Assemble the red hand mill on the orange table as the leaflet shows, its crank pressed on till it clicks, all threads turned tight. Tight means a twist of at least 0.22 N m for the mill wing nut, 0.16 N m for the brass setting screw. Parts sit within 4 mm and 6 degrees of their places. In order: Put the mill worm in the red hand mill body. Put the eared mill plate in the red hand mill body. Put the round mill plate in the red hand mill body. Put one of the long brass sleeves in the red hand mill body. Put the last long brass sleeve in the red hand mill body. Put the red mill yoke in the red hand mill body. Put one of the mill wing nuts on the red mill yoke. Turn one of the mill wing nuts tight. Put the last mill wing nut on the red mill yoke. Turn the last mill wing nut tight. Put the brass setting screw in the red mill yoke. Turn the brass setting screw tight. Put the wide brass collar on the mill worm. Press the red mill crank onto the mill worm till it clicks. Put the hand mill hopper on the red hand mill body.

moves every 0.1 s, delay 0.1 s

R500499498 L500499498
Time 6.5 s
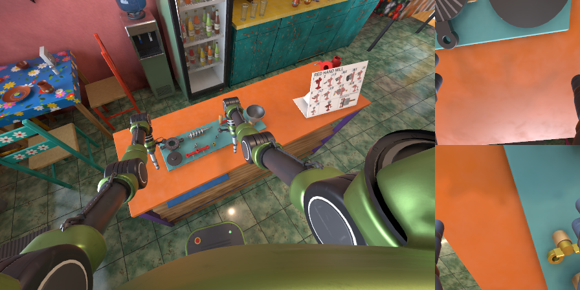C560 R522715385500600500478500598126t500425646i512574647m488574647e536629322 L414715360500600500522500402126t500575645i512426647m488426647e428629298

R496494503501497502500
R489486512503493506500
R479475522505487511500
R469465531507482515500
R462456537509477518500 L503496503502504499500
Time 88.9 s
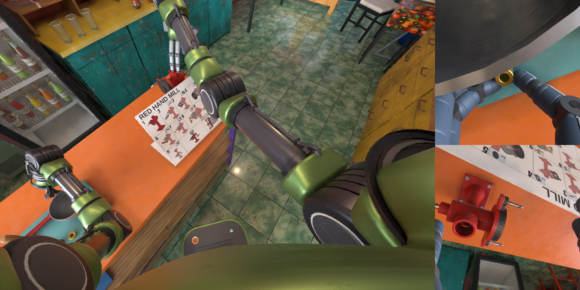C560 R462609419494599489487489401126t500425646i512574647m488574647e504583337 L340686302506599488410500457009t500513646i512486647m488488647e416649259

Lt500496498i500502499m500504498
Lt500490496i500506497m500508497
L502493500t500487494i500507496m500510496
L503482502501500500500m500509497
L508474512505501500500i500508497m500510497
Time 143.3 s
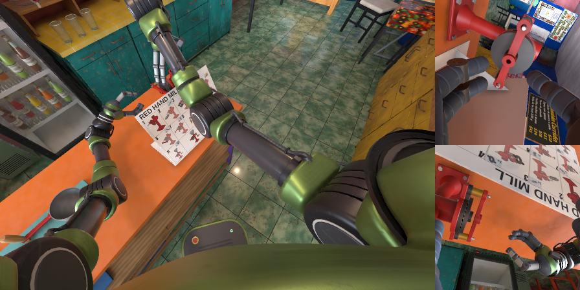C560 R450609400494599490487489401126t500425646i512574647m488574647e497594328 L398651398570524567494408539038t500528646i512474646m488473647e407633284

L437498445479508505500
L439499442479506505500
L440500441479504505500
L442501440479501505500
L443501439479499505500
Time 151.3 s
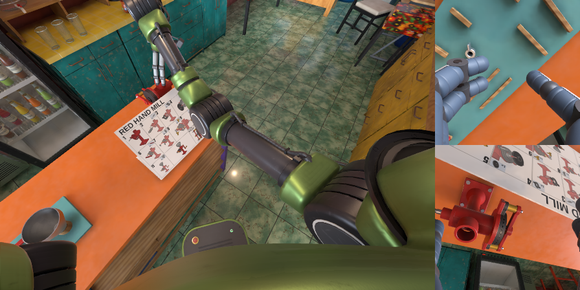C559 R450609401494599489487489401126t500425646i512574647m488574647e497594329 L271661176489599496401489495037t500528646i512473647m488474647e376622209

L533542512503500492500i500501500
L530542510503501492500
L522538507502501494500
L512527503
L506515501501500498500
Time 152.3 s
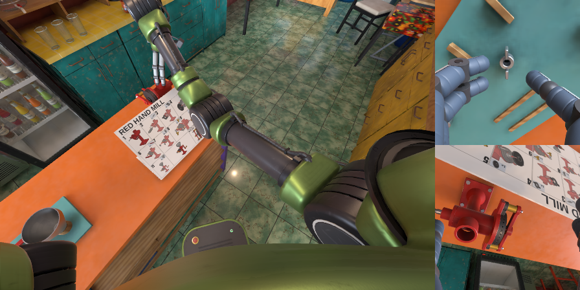C559 R450609401494599489487489401126t500425646i512574647m488574647e497594329 L283680181500600500400500496037t500527646i512474647m488474647e382629211

L501499499
hold
hold
hold
hold
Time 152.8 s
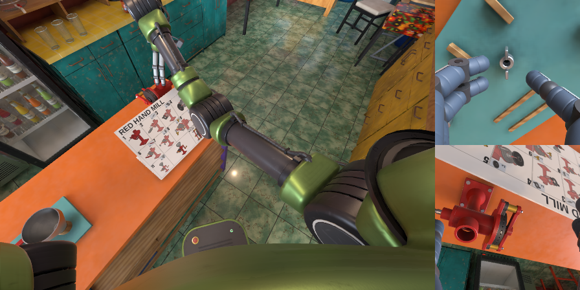C559 R450609401494599489487489401126t500425646i512574647m488574647e497594329 L283680181500600500400500496037t500527646i512474647m488474647e382629211

L501498499
hold
hold
hold
hold
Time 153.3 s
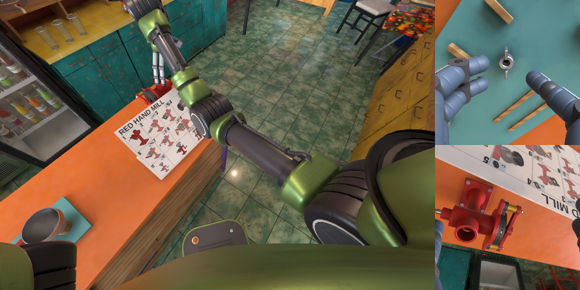C559 R450609401494599489487489401126t500425646i512574647m488574647e497594329 L283680180500600500400500496037t500527646i512474647m488474647e381629211

L501505499500499500500t500494500i500506500m500505500
L500512499
L500516499500498500500t500494500i500506500m500505500
L500517499t500494500i500506500m500505500
L501515499t500494500i500506500m500505500
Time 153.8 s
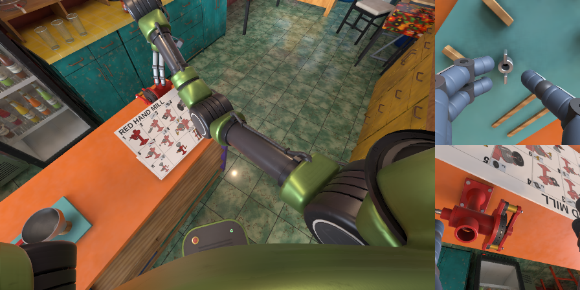C559 R450609401494599489487489401126t500425646i512574647m488574647e497594329 L282684180500600500400500494025t500521646i512480647m488479647e381629211

L501512499t500494500i500506500m500505500
Lt500494500i500506500m500505500
Lt500494500i500506500m500505500
Lt500494500i500506500m500505500
Lt500495498i500504498m500503499
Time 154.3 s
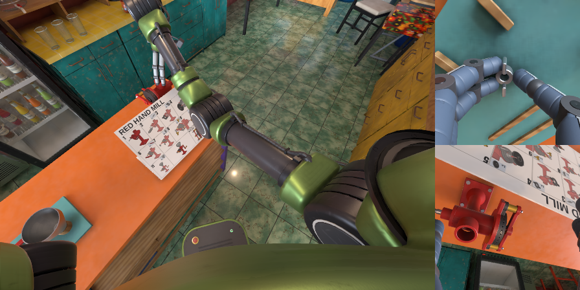C559 R450609401494599489487489401126t500425646i512574647m488574647e497594329 L282688180500600500400500494010t500513646i512487647m488485647e381628211

L502500500t500486492i500511494m500511495
Lt500477487i500518491m500518492
Lt500475485i500520490m500520490
Lt500478487i500519491m500520490
Lt500484492i500514494m500516493
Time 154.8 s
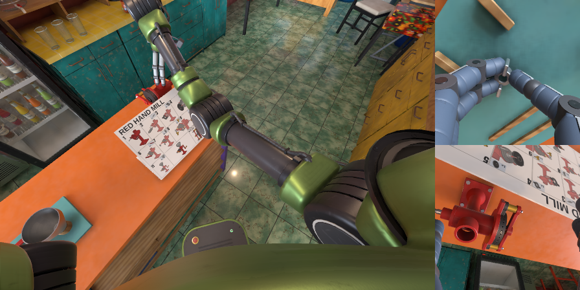C559 R450609401494599489487489401126t500425646i512574647m488574647e497594329 L282688180500600500400500494004t500509643i512490646m488486646e381629211

Lt500487494i500513495
hold
Lt500486494
hold
hold
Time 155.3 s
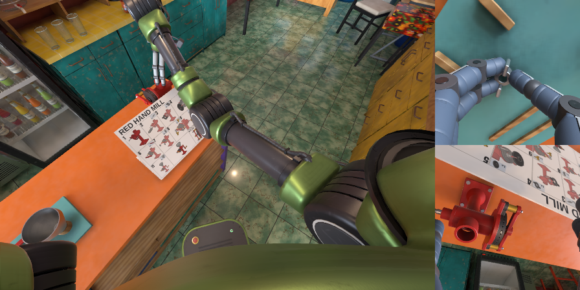C559 R450609401494599489487489401126t500425646i512574647m488574647e497594329 L282688180500600500400500494005t500510644i512490646m488486646e381629211

hold
hold
hold
hold
hold
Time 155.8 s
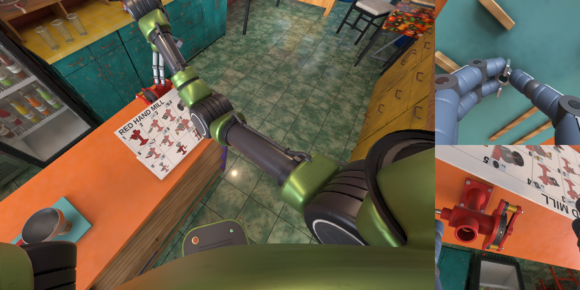C559 R450609401494599489487489401126t500425646i512574647m488574647e497594329 L282688180500600500400500494005t500510644i512490646m488486646e381629211

hold
hold
hold
hold
hold
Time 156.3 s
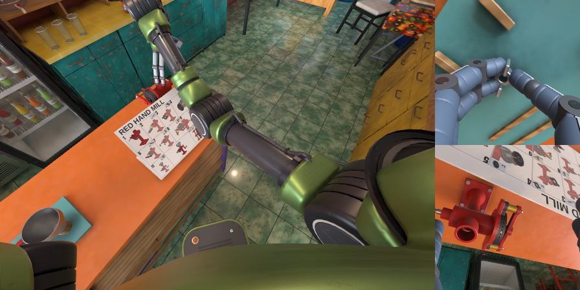C559 R450609401494599489487489401126t500425646i512574647m488574647e497594329 L282688180500600500400500494005t500510644i512490646m488486646e381629211

hold
hold
L500487501500501501500
L499476507500504501500
L495468523499513503500
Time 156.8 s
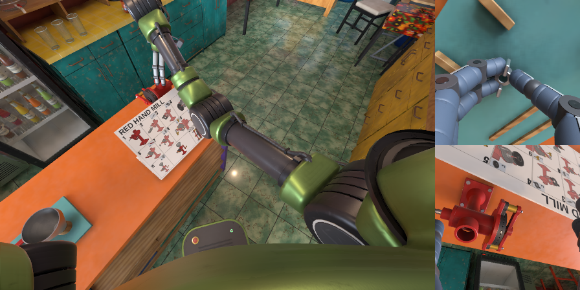C559 R450609401494599489487489401126t500425646i512574647m488574647e497594329 L282687181500600500400500495005t500510644i512490646m488486646e381629212

L492468542498522504500
L490472559497530506500
L490477569496535507500
L493482574496538508500t500485493i500513494m500517492
L496484575497538509500t500482491i500515493m500519491
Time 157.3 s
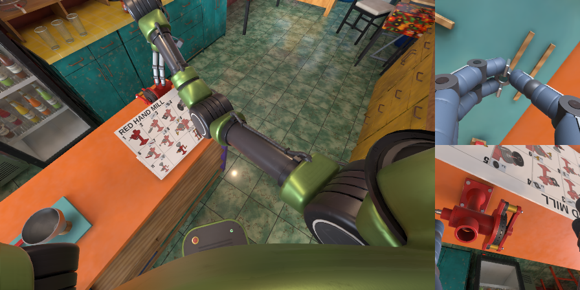C559 R450609401494599489487489401126t500425646i512574647m488574647e497594329 L278675201492600497405493531005t500510644i512490646m488486646e383633220

L500487575498538509500t500480490i500517492m500521490
L502488574499538510500t500479489m500522490
L505490574499539510500
L507491574500539511500
L510492574500538512500
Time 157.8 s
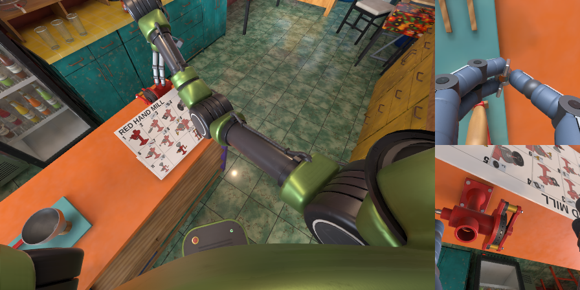C560 R450609400494599489487489401126t500425646i512574647m488574647e497594329 L278670234477597502439484578005t500510644i512491646m488486646e386636229

L512492574501537513500
L514492573502537514500
L516492572503537515500
L519492571503537515500
L521492572504536516500
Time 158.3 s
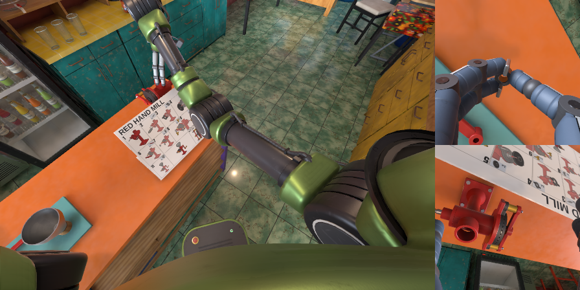C560 R450609400494599489487489401126t500425646i512574647m488574647e497594329 L283667266464591520493476597005t500510644i512491646m488486646e389639236

L523491572505535517500
L525491571506535518500
L528491570507535519500
L530491569508534520500
L532490569509533520500
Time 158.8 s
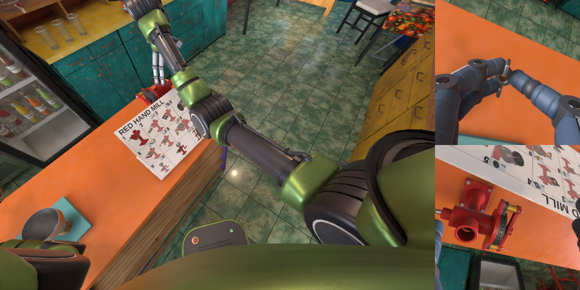C560 R450609400494599489487489401126t500425646i512574647m488574647e497594329 L293664297459578547548475584005t500510644i512491646m488486646e392640243

L534490569510532521500
L536489568511532521500
L538489567512531522500
L540489566512530523500
L543489565513530524500
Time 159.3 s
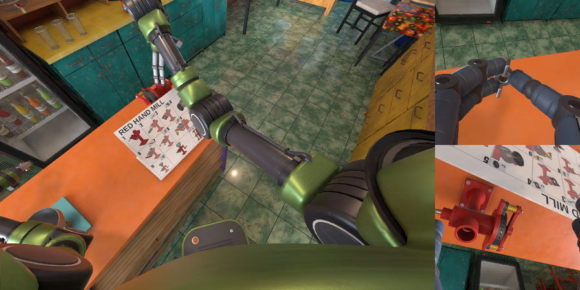C560 R450609400494599489487489401126t500425646i512574647m488574647e497594329 L308659327466557575586487549005t500510644i512491646m488486646e393640251

L546489565514529524500
L549489563515528525500t500480490m500522489
L551490562515527525500
L554491560515527525500
L556492558515526526500
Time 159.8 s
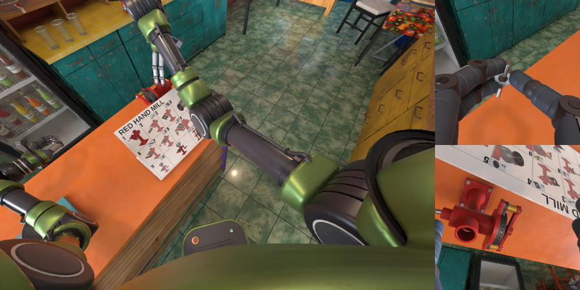C560 R450609400494599489487489401126t500425646i512574647m488574647e497594329 L328655355487530595598515509005t500510644i512491646m488486646e395638261

L559493556515526526500
L561494554516525527500
L563495552516525527500
L566497549515524527500
L568499546515524527500
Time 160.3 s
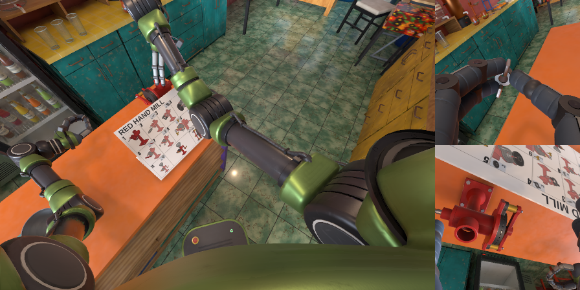C560 R450609400494599489487489401126t500425646i512574647m488574647e497594328 L354652379516507598583553482004t500510644i512491646m488486646e398634273

L570500543515524527500
L571502540515525527500
L569503537514523526500
L565504534513521524500
L553503529510516518500
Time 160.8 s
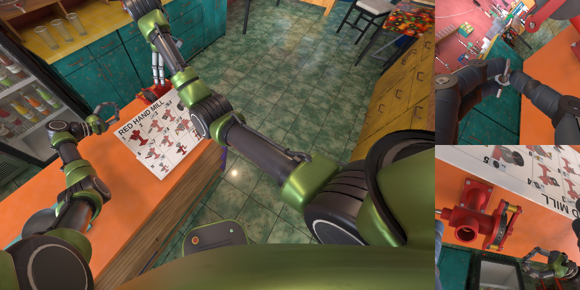C560 R450609400494599489487489401126t500425646i512574647m488574647e497594328 L383653397548499587548584474004t500510644i512491646m488486646e403629286

L539501524506510512500
L523500514
L511499506
hold
L501498499500500500500
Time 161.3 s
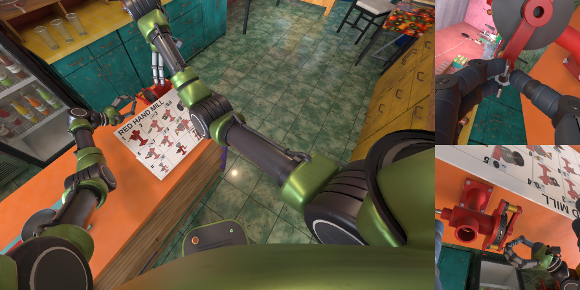C560 R449609400494599489487489401126t500425646i512574647m488574647e497594328 L396655404559500581533591476004t500510644i512491646m488486646e405626291

hold
hold
hold
hold
hold
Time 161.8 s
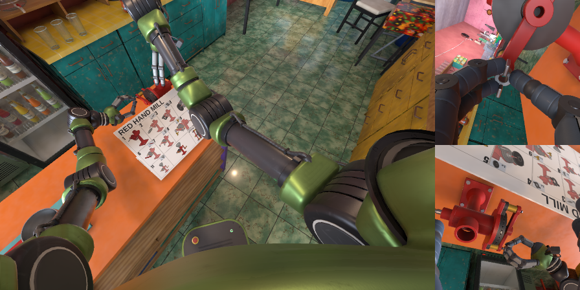C560 R450609400494599489487489401126t500425646i512574647m488574647e497594328 L396654404559500581533591476004t500510644i512491646m488486646e405626291

Lm500523488
hold
hold
hold
hold
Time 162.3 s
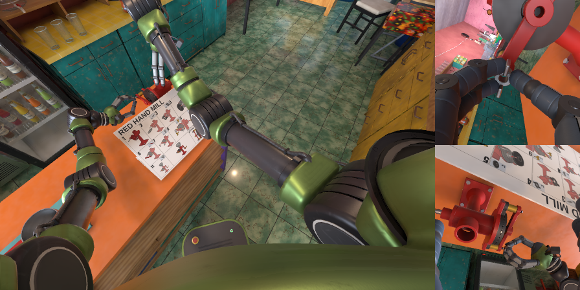C560 R450609400494599489487489401126t500425646i512574647m488574647e497594328 L396654404559500581533591476004t500510644i512491646m488487646e405626291

hold
hold
hold
hold
hold
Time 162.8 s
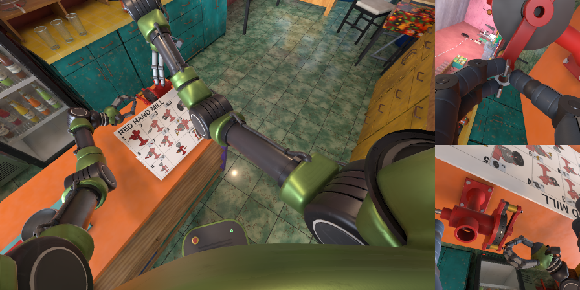C560 R450609400494599489487489401126t500425646i512574647m488574647e497594328 L396654404559500581533591476004t500510644i512491646m488487646e405626291

hold
hold
hold
hold
hold
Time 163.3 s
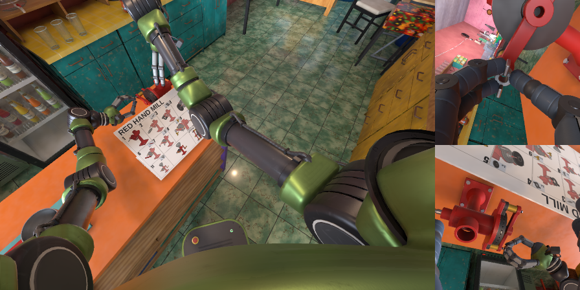C560 R450609400494599489487489401126t500425646i512574647m488574647e497594328 L396654404559500581533591476004t500510644i512491646m488487646e405626291

hold
hold
hold
hold
hold
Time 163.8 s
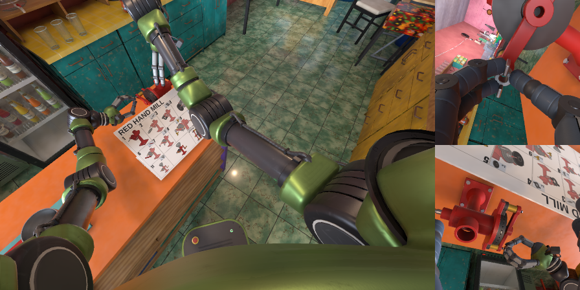C560 R450609400494599489487489401126t500425646i512574647m488574647e497594328 L396654404559500581533591476004t500510644i512491646m488487646e405626291

L502498499501502495500
L503497500502503491500
L504497501502503492500
L505497502
L505498503
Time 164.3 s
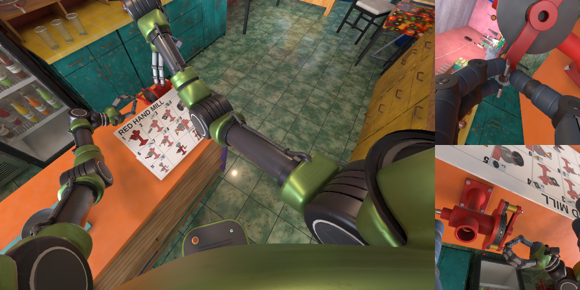C560 R450609400494599489487489401126t500425646i512574647m488574647e497594328 L397654405561494579539589476004t500510644i512491646m488487646e403622294

L505498503502500502500
L504499502510500514500
L503499501519500527500
L502499500526500537500
L502498500530500541500
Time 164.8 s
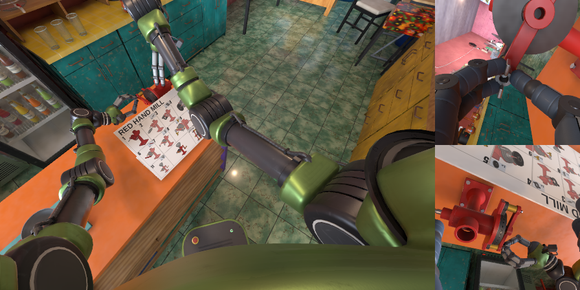C560 R450609400494599489487489401126t500425646i512574647m488574647e497594328 L398654406562494578523597489004t500511644i512491646m488487645e406627292

L503498500531500542500
L503498500531500543500
L503498500530500543500
L503498500529500541500
L503498499521500529500
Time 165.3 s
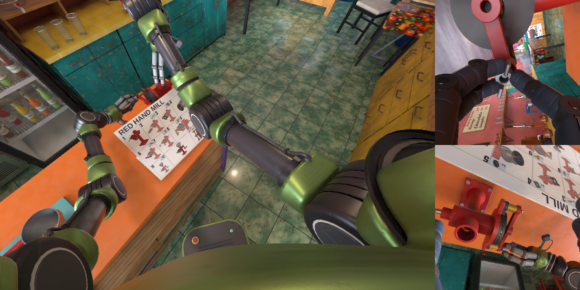C560 R450609400494599489487489401126t500425646i512574647m488574647e497594328 L397654406564499576464588532004t500511644i512491646m488487645e414636283

L504499499511500516500
L504499499
hold
hold
hold
